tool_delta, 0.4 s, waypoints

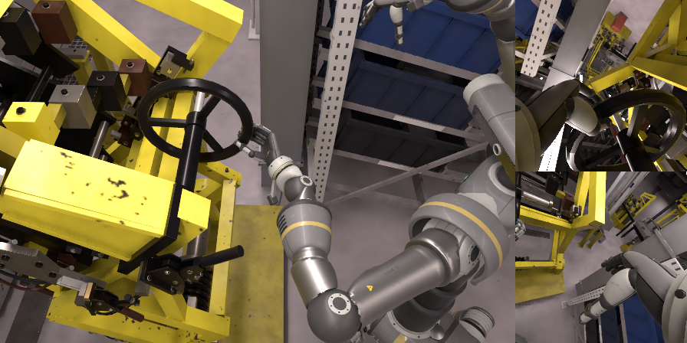R 270 558 824, 0 100 0, -68 0 73, 81, tips 13 -10 103, 18 89 104, 3 90 105, -11 90 102, -24 88 86. L -53 779 704, -92 -25 29, -26 -13 -96, 16, tips 12 -24 104, 16 -53 104, 3 -53 104, -10 -54 101, -24 -54 92. Camera 2166, -1 79 61, 100 1 0

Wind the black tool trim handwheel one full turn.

R501500500 L559503522496466513484t503485495i501508498m500504499r500502500l500503499
